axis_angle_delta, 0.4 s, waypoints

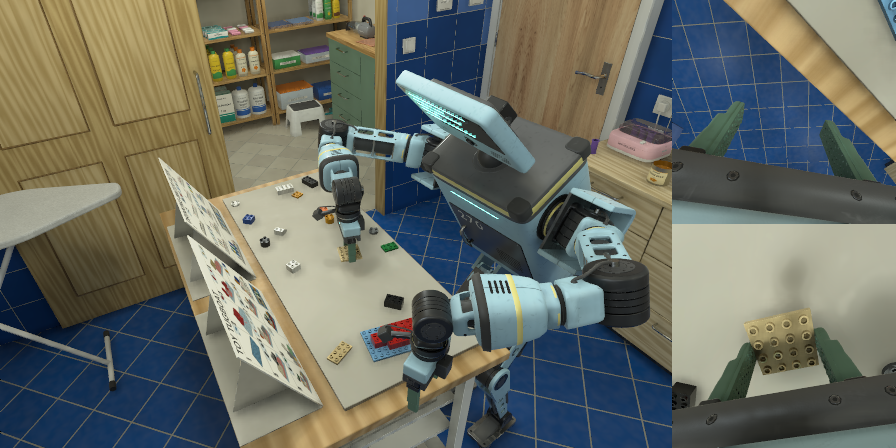R 433 -212 910, -1 0 -100, -37 -93 1, 63. L 581 283 945, 1 0 -100, -92 -39 -1, 82. Base. Camera 1001 691 1764, -41 -70 -58, -84 53 -5

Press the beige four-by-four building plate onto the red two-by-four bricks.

right position: 0.2 16.7 0.5; rotation: 0.00 -0.06 1.00 3.6; gripper: 5.3
left position: 0.0 0.0 0.0
base: 0.0 0.0 0.0
